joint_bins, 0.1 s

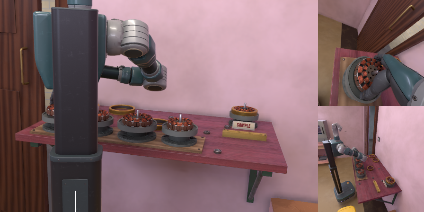R joints 58 23 -86 122 27 -80 62, 396 113 88, 1 0 -100, 82 57 1, 96, tips 16 -10 123, 21 115 118, 4 115 121, -13 111 120, -28 108 100. Torso joints 737. Base. Camera -1071 -97 478, 96 -14 -24, -13 -99 4

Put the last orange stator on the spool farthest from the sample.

127 128 128 128 127 129 128 251 128 128 128 128 128 128 128 128 128 128 128 128 128 128 128 129 128 128 128
